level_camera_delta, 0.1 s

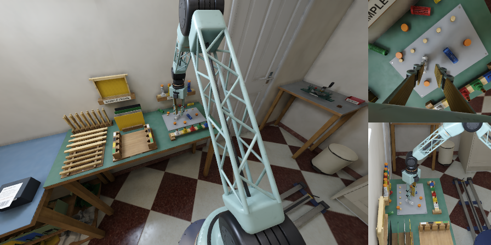R -44 640 869, 0 100 0, 92 0 -40, 38. Camera 710, 0 66 75, 100 0 0

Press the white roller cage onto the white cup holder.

R490488504
